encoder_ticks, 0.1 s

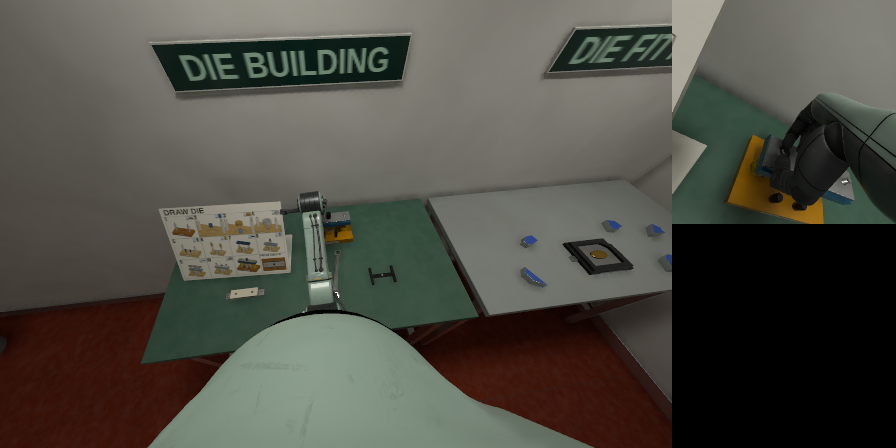R joints -2 21 96 -6 -80 9, 708 25 113, 1 1 -100, 99 -13 0, 4, tips 23 39 129, 24 71 130, 8 53 86, -14 50 77. Torso joints 723. Base. Head -6 52. Camera 105 -8 846, 61 -6 -79, -10 -99 0
2021,2288,3139,1982,1137,2154,4,23,39,129,24,71,130,8,53,86,-14,50,77,723,0,0,2048,1982,2640

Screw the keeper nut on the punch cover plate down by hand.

2019,2288,3138,1981,1137,2155,9,24,37,128,24,76,130,8,53,86,-14,50,76,723,0,0,2048,1982,2640
